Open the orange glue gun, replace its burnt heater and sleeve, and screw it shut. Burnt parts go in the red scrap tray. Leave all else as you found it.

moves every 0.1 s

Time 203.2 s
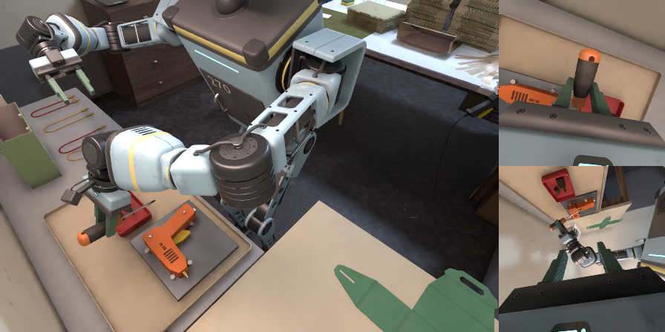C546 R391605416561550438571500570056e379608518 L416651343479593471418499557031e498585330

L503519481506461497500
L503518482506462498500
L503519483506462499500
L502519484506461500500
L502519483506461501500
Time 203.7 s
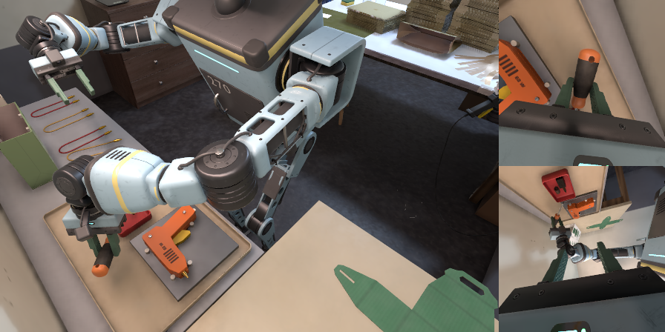C546 R391605416561550438571500570056e379608518 L417662333503597477401500487031e491594336

L502518483506462502500
L501514488504471501500
L500507494502486501500
hold
L500499500500500500500
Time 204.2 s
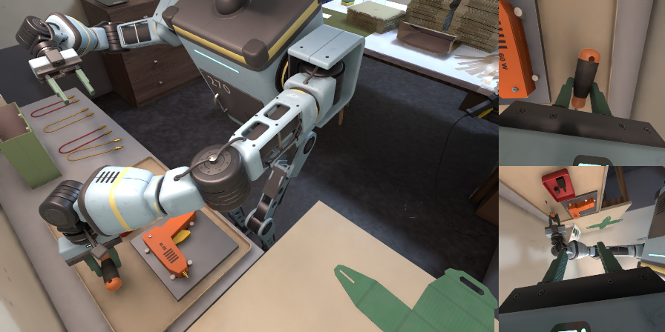C546 R391606416561550438571500570056e379608518 L418668328509599486415500448031e489598339

hold
hold
L501505500
L501511500
L501517500
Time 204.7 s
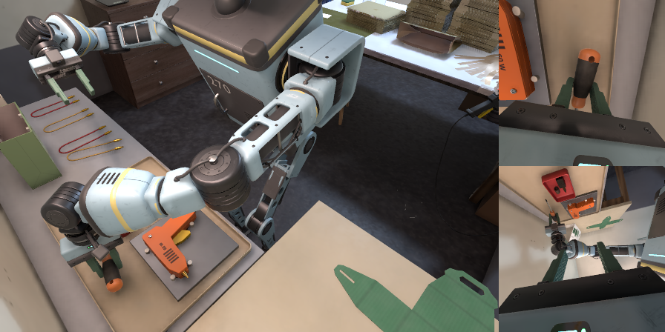C546 R391606416561550438571500570056e379608518 L418670328509599486415501448031e488600339

L500518500500500501500
L500514500
L500508500
L500504500
hold
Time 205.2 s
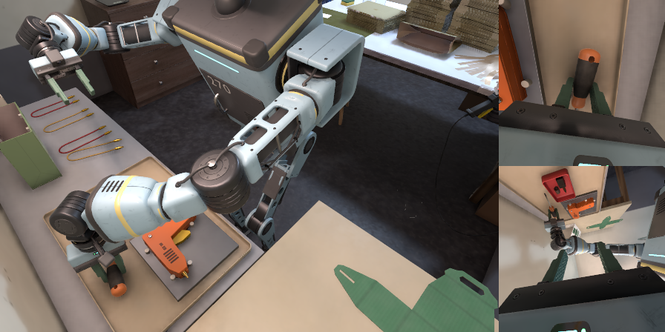C546 R392605416561550438571500570056e379608518 L418676328509599486415500448031e488603341

hold
L500500500500500500515
hold
hold
hold
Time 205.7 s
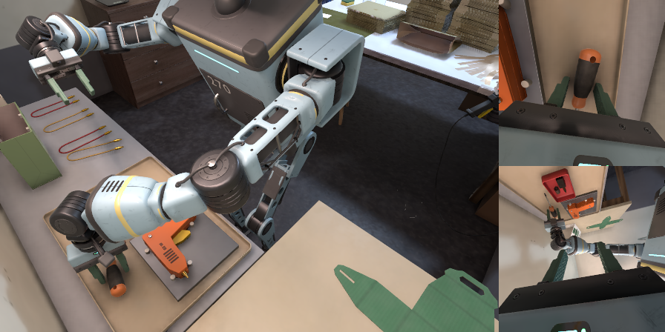C546 R391606416561550438571500570056e379608518 L418676328509599486415500448046e488603341

L500494500
L500482500
L503472500
L509469502e511479486
L515468504
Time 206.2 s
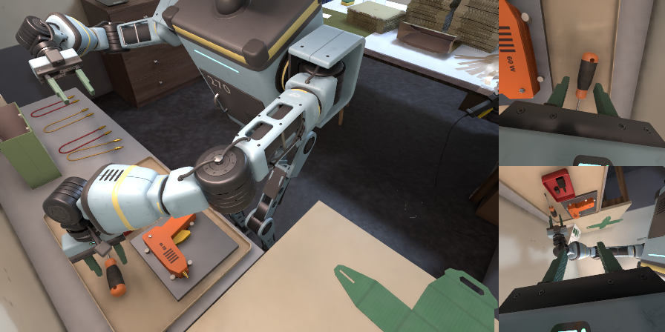C546 R391605416561550438571500570056e379608518 L420664328508599485414500448046e491597337

L521467505
L525468506
L527467507
L522475505
L510488502
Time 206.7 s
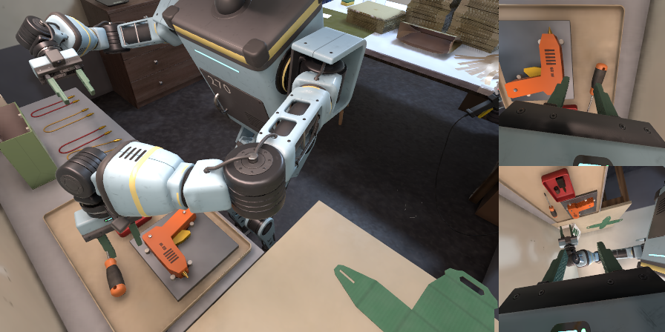C546 R392605416561550438571500570056e379608518 L433649331508599485414500448046e504587327

L502498501
hold
hold
hold
hold
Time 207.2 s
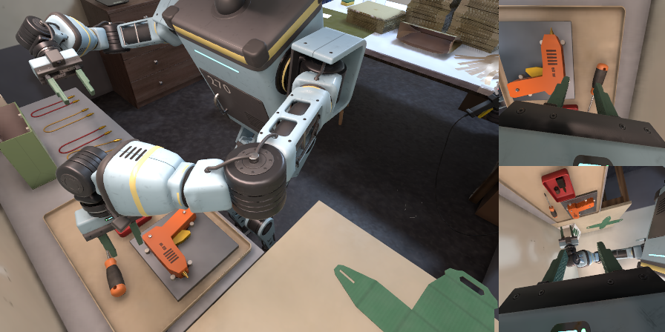C546 R392605416561550438571500570056e379608518 L433649332509599486414500448046e504587327

hold
hold
hold
hold
hold
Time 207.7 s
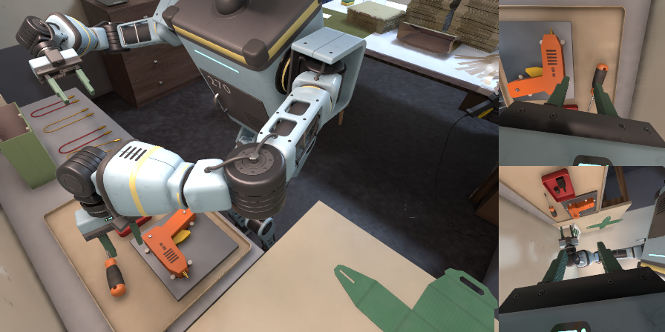C546 R391606416561550438571500570056e379608518 L433649332509599486414500448046e504587327

done
